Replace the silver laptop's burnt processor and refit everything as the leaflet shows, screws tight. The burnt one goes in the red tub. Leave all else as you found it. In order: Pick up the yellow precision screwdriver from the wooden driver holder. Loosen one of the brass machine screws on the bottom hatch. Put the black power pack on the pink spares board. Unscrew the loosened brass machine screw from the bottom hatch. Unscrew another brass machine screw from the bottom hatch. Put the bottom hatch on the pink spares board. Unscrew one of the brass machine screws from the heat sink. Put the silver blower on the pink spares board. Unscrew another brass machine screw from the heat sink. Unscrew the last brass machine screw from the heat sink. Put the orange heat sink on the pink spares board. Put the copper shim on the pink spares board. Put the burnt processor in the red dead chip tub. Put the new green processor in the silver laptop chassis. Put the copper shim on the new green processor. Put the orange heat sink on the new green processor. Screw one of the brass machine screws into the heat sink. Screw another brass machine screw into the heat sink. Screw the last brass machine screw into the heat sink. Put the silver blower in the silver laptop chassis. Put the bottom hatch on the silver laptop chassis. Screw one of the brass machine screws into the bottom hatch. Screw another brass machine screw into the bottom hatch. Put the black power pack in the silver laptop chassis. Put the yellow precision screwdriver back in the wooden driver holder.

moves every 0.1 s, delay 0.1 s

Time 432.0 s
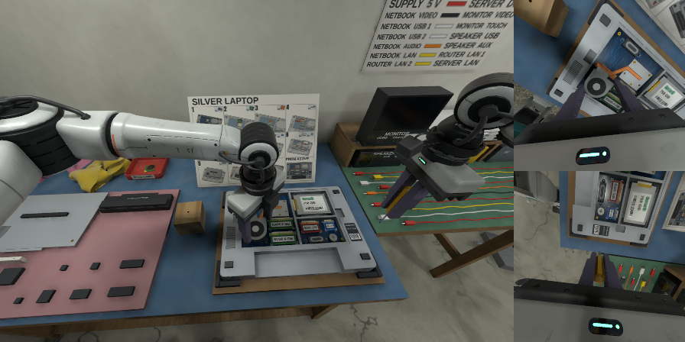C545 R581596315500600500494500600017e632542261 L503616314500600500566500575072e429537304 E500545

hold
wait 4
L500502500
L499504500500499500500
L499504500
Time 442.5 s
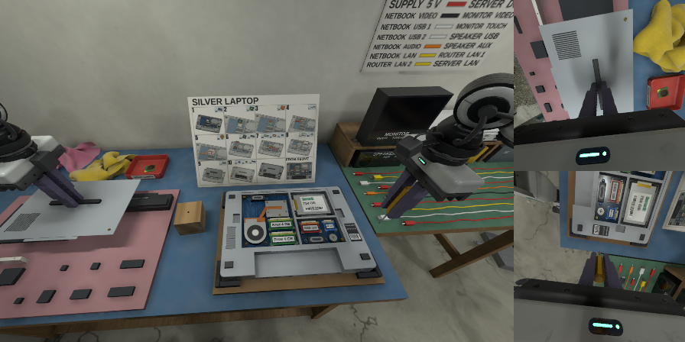C545 R581596315500600500494500600017e632542261 L382607328499600500494500600011e369535254 E500545

L562500500e509498521
L562500499e511497523
L562500499e513497525
L562500500e517497529
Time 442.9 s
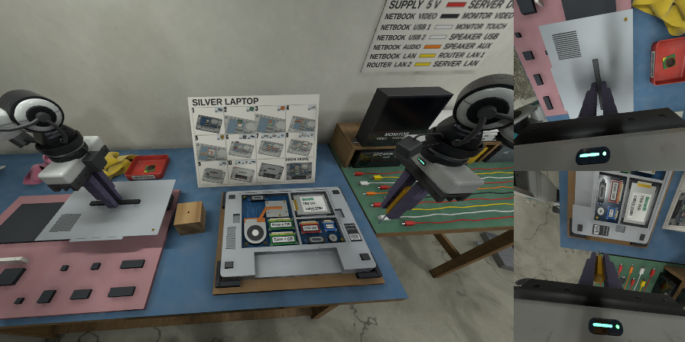C545 R581596315500600500494500600017e632542261 L409607328499600500494500600011e373534263 E500545

L562500500e521496532
L561499500
L561499500
L561500499
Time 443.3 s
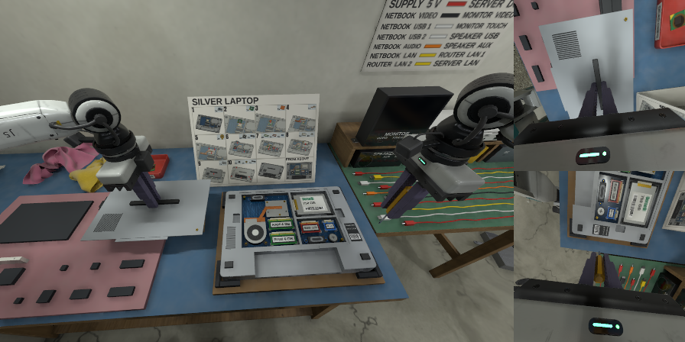C545 R581596315500600500494500600017e632542261 L436606328499600500494500600011e382532276 E500545

L561500500
L561499500e538496530
L561499500
L561499500
